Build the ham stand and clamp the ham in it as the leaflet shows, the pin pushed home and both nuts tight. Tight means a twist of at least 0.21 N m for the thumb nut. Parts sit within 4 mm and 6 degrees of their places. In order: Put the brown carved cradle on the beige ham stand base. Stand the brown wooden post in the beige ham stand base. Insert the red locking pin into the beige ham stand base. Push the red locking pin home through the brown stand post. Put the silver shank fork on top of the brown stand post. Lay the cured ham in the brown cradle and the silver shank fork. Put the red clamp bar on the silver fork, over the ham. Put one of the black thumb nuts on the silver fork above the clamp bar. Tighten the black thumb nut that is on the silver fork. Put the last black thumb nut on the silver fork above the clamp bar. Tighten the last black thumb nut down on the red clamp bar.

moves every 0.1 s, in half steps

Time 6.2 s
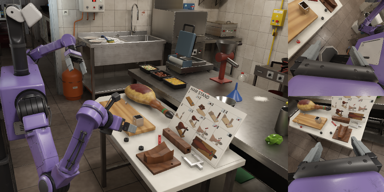C522 R488624468543556571586498450094e427668435 L414611596538568437447461425094e320608653

hold
R500494500 L500494500
R500482500e500482500 L500482500e500482500
R500464500e500464500 L500464500e500464500
R500446500e502446498 L500446500e500446500
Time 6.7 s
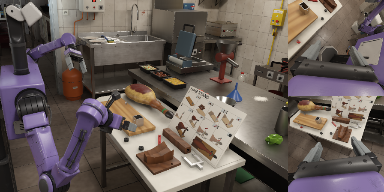C522 R488622468543556571586498450094e427666434 L414609597538568437447460425094e320606653

R500434500e506438496 L498434500e502440500
R500434500e506438496 L498434500e502440500
R500438500e504440498 L500438500e502442500
R500442500e500442500 L500442500e502442500
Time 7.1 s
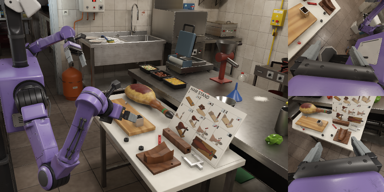C522 R488613468543556571586498450094e428656434 L414600596538568437447461425094e320597653

R500446500e498444502 L500446500e500444500
R500456500e490452505 L500456500e496448500
R500472500 L500472500
hold
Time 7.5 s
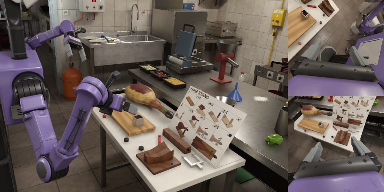C522 R488604468543556571586498450094e427648434 L414591596538568437447461425094e320589653

R500496500
hold
hold
R500498498
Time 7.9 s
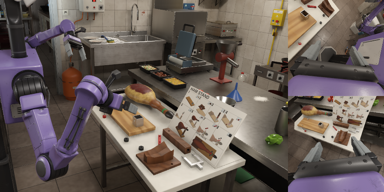C522 R488604468543556571586498450094e427648435 L414591597538568437447460425094e320588653

R502492494502500498500
R509482484506502492500
R517466473511504487500
R526452457515504479500e529494518
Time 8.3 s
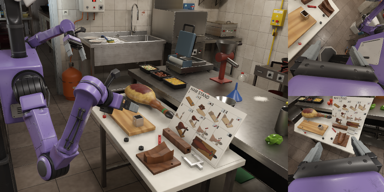C522 R490601466546552572586496449094e428647435 L414591597538568437447460425094e320588653

R533436442519506473500e539490522
R536422426526506467500e549486527
R537412408532508460500e556482531
R534404392536510454500e564476533
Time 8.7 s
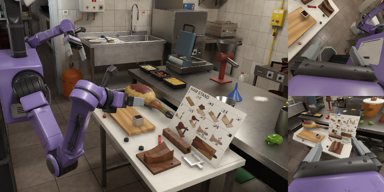C522 R495588454556532577583488445094e435645438 L414591597538568437447461425094e320588653

R528400377543510446500e568470538
R523400363547512442500e574460540
R516406353553512437500e578450544
R512416346556512433500e580440546
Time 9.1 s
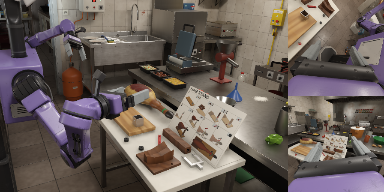C522 R499573432564493576574479436094e446640444 L414591596538568437447461425094e320588653

R508430346560510429500e580430546
R506444348564510425500e576420544
R507458356568508423500e572412544
R513468370570508422500e568402544
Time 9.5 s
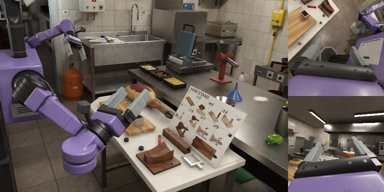C522 R499564408554444563562476425094e458628450 L414591596538568437447461425094e320588653

R522476389572506422500e562392539
R529476407572506422500e552388539
R536472428572502424500e542382532
R539466446572500424500e533378526
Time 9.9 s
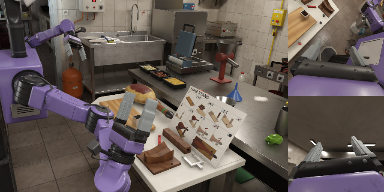C522 R503561395528411537552481416094e467611456 L414591596538568437447461425094e320588653

R518466457576490420500e525376523
R472490459583470404500e517384529
R428536460586454384500e508390534
R409586471585448370500
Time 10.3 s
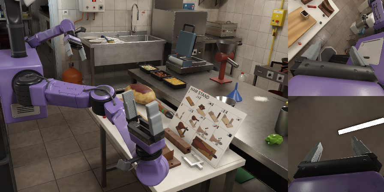C522 R499560387471405489558492419094e470593460 L414591596538568437447461425094e320588653

R422620494577454368500
R449634519569464373500
R472634541560478383500
R487626551553488399500
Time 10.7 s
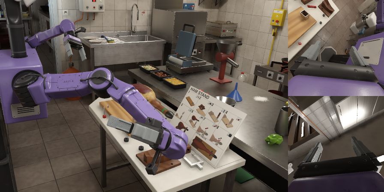C522 R491581389427453450564479426094e469579465 L414591597538568437447460425094e320588653

R495610554546496416500
R499590550537502434500
R502568544531504450500
R502544532520504467500
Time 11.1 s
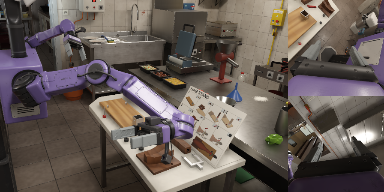C522 R491594396417490444556473422094e467571465 L414591597538568437447460425094e320588653

R503524520513502481500
hold
hold
hold
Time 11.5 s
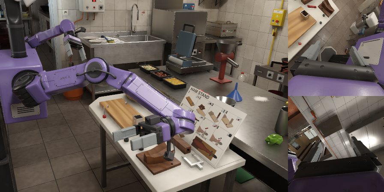C522 R491597399417500445553473420094e466569465 L414591597538568437447460425094e320588653

hold
B505500506
B517500519
B531501537
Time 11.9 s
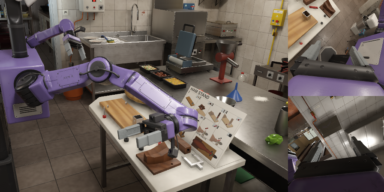C522 R497597404418501442555473421094e470569468 L414590599540568439449461423094e320588653

R511502511 B544502553
L509506512 B554503564
R507500512 B559504568
R502498506 B558504568
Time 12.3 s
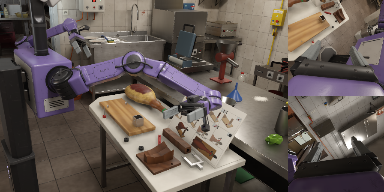C522 R538597445430500428569473433094e495569499 L419591622551568447464460415094e315588655

B552503561
B543502549
R494498492 B530501535
B515501518
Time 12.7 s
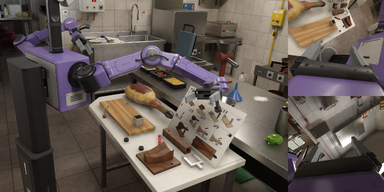C522 R559597477440500420577473442094e513569530 L420591637557568453475460412094e311588657

L496496492
R491498486
L498496492
L502500500
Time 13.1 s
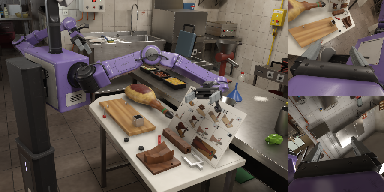C522 R559597476440500420577473443094e514569531 L419590636557568454476461411094e311588657

hold
hold
hold
R498500496
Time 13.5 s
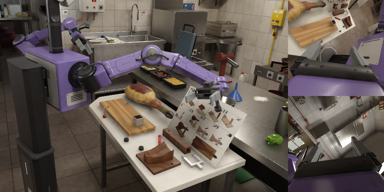C522 R560597477441500420577473443094e514569531 L419591637557568454476460411094e311588657

hold
hold
hold
hold
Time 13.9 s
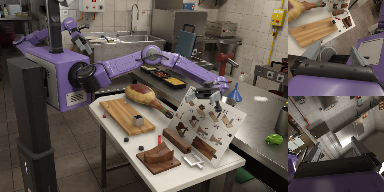C522 R560597477441500420577473443094e514569531 L419591637557568454476460411094e311588657

hold
R490520507506502496500 B500500500
R481544519514504491500e496488502
R466580534525506485500e492474492
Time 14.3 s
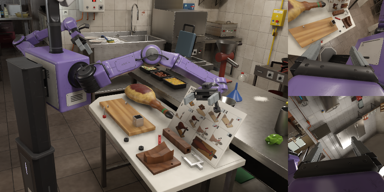C522 R558601479440505420576474441094e513568531 L419591637557568454476461411094e311588657

R456608546533508478500
R447626555539510474500
R443634559543512472500
R443636563543514472500
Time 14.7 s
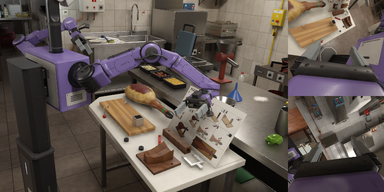C522 R550620487438528427570477432094e512562524 L419591637557568454476460411094e311588657

R443638565543514472500
R444636567543512472500
R444636567545512472500
R446636569545512472500
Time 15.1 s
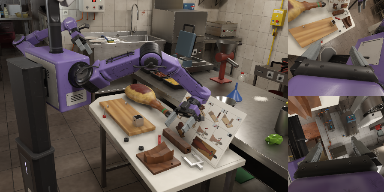C522 R541642497440552440562484423094e512562506 L419591637557568454476460411094e311588657

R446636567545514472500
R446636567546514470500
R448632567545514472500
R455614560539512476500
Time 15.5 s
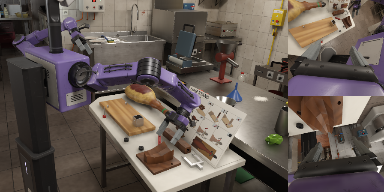C522 R533663507446573459555494417094e510573487 L419591637557568454476460411094e311588657

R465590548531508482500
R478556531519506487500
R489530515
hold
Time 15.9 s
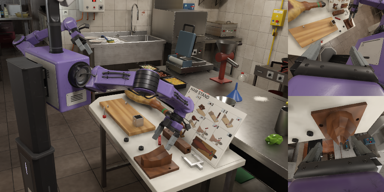C522 R529672512450581469552499415094e508581479 L419591637557568454476460411094e311588657

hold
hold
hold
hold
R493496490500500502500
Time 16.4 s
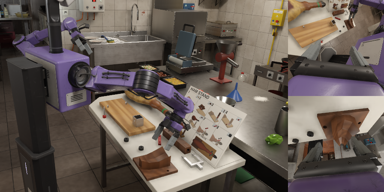C522 R529672512450581469552500415094e508582478 L419591637557568454476461411094e311588657

R483494479498502504500
R476494461498508504500e485476485
R475498449498514502500e483458489
R479504445500518500500e480446493
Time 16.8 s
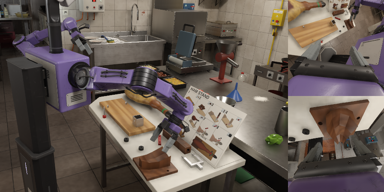C522 R526671507448580470550500413094e506579476 L419591637557568454476460411094e311588657

R485508449502518496500e484452497
R492506466502514496500e488466499
R497504480
hold
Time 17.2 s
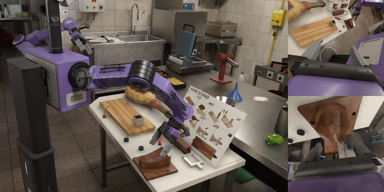C522 R524672501447581475542500409094e504573476 L419591637557568454476460411094e311588657

R500500498
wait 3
R496508498
R492518496e506500506
R486532493e509504511
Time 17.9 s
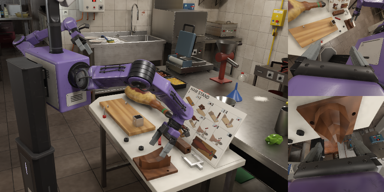C522 R524673500447581475542500409094e504573476 L419591637557568454476461411094e311588657

R482542491e511504515
R480546491e511506515
R480546491502498500500e513506517
R482542491e513504519
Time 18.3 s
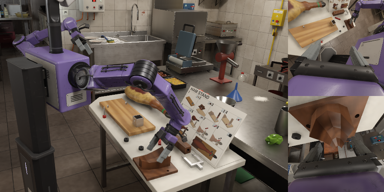C522 R521680499447581475542500409094e506574478 L419591637557568454476460411094e311588657

R482540491e513504519
R486532493e511502517
R490524495e509502514
R494514498
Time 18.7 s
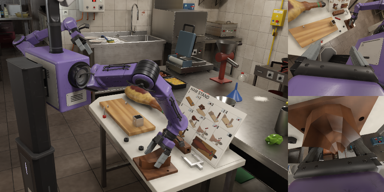C522 R519686498447581475543500410094e508574481 L419591637557568454476461411094e311588657

hold
hold
hold
hold
R500500500500500500460
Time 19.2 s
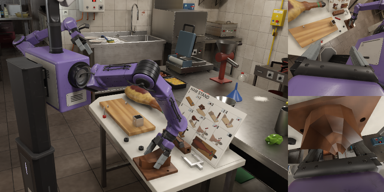C522 R518687498447581475543501410094e508574481 L419591637557568454476461411094e311588657

R500500500500500500460
R500500500500500500460
R500500500500500500490
R500500500500500500490
R500500500500500500490
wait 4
R500486500
R500472502
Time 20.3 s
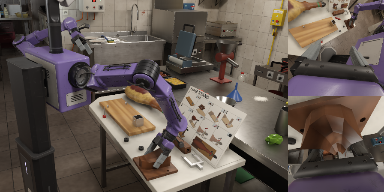C522 R518686498447581475543501410084e508574481 L419591637557568454476460411094e311588657

R495448512500504500500e493444524
R489430525500508500500e490424542
R479418555500514500500e487414553
R468414580498520500500e483414561
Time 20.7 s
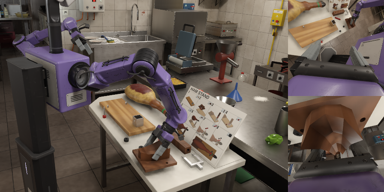C522 R517678501446581477540501408084e506564486 L419591636557568454476461411094e311588657

R461414604500526500500e479424551
R454418616500530500500
R452422624500532502500
R449424628500534502500
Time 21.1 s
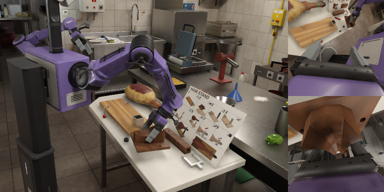C522 R510663520443581486524500403084e503553493 L419591637557568454476460411094e311588657

R447428631500534502500
R447434635500534500500
R447440637502534500500e489480513
R447444639502536500500e497492512
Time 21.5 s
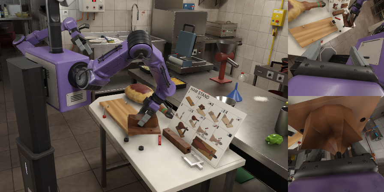C522 R502653541442581497506500400084e500549494 L419591637557568454476461411094e311588657

R447450639502536502500e503498514
R447456641502538502500
R447464643502538502500e517510527
R446470645502538500500e527524525
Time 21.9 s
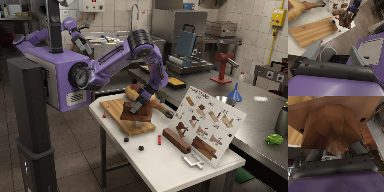C522 R493647563442581508486500401084e501549498 L419591637557568454476461411094e311588657

R444476647502538500500e537540526
R446482647502538500500e540546532
R446488647502540500500e539544550
R448496648502540500500e535536568
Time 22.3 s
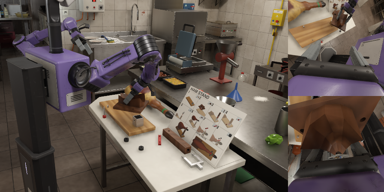C522 R485645586445582519467500406084e507554504 L419591637557568454476461411094e311588657

R448502648502540502500e528532582
R448510650504540502500e523532593
R448518648504540500500e515530603
R450524646504538500500e506528610
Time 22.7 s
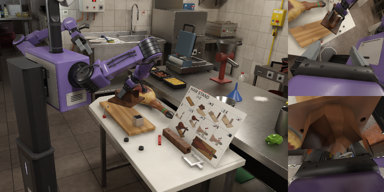C522 R478647606449581529450500413084e511559519 L419591637557568454476461411094e311588657

R451532644502538500500e496528618
R451538642502538500500e486530621
R451544640502536500500e476532625
R451548638504536500500
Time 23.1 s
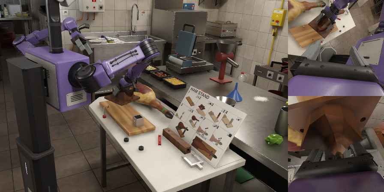C522 R469654631457581539432500426084e509563538 L419591637557568454476461411094e311588657

R451554636504536500500
R453560632502536500500e441540627
R455564630502534500500e432546623
R455566626502532500500
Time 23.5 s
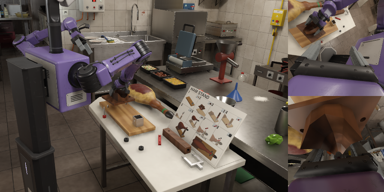C522 R463663649464581546421500438084e501569558 L419591637557568454476461411094e311588657

R462558608504528500500
R470546585502524500500
R483528553
hold
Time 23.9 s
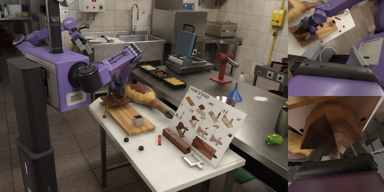C522 R457672664470581550414500449084e490576571 L419591637557568454476460411094e311588657

R499502510502504500500
R502498502
hold
hold
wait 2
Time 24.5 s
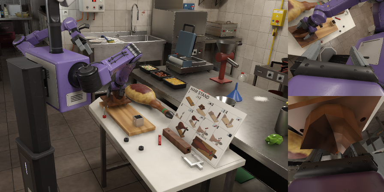C522 R457672665471581552413500451084e489576572 L419591637557568454476460411094e311588657

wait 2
R500502500
R500506500
R500510500
R502512500
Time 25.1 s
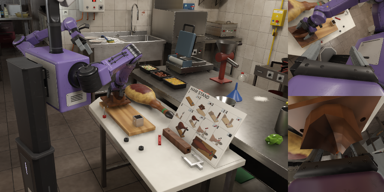C522 R457673665471581552413500451084e489577573 L419591637557568454476460411094e311588657

R502514498
R502512498
R500510498
hold
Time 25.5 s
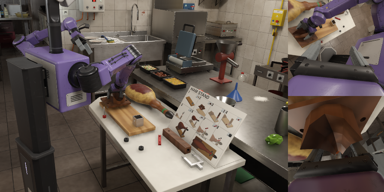C522 R457675665471581552413501451084e489579573 L419591637557568454476461411094e311588657

hold
hold
hold
hold
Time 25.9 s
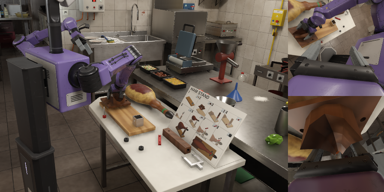C522 R457676665471581552413500451084e490579573 L419591637557568454476460411094e311588657

hold
hold
R500504500
R500508500
R500516500
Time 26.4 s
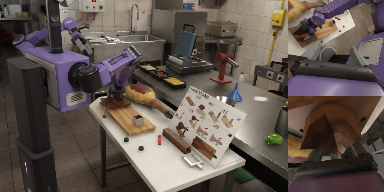C522 R457677665471581552413500451084e489580573 L419591637557568454476460411094e311588657

R502518500
R502516500
R502510500
hold
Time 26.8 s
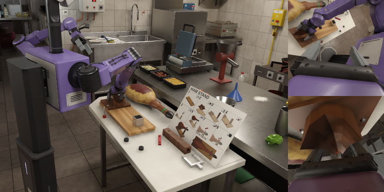C522 R457679665471581552413500451084e489582574 L419591637557568454476461411094e311588657

hold
hold
hold
R500502500500500500514
hold
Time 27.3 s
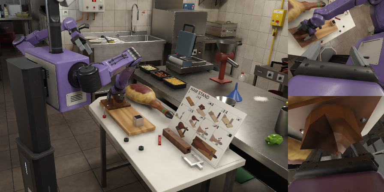C522 R457679666472581552413501451094e489582574 L419591637557568454476461411094e311588657

hold
hold
R500494496
R504484492
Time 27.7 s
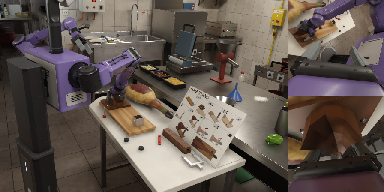C522 R457679665471581552413500451094e489582574 L419591637557568454476460411094e311588657

R509466486
R511448479
R513434473
R516426471
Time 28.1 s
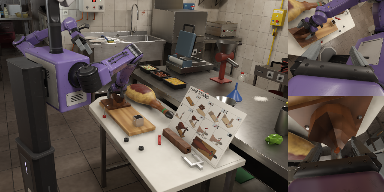C522 R459673663471581552413501451094e491575571 L419591637557568454476460411094e311588657

R515430473
R513442477
R509460482
hold
